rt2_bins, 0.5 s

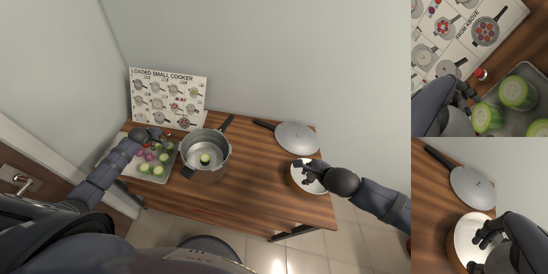R 472 -285 131, 0 0 -100, 96 -26 0, 26, tips 15 27 125, 24 68 125, 7 67 126, -10 40 66, -21 39 59. L 523 389 39, 0 18 -98, -100 -2 0, 38, tips 15 -10 124, 15 -83 125, 6 -44 74, -10 -40 66, -21 -39 59. Base. Camera 122 20 727, 58 16 -80, 26 -96 0

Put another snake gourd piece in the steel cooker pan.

0 128 128 128 128 128 128 187 128 128 128 128 128 128 128 128 128 128 128 128 128 128 128 128 128 128 128 128 128 221 129 121 127 129 136 127 128 128 128 128 128 128 128 128 127 128 128 128
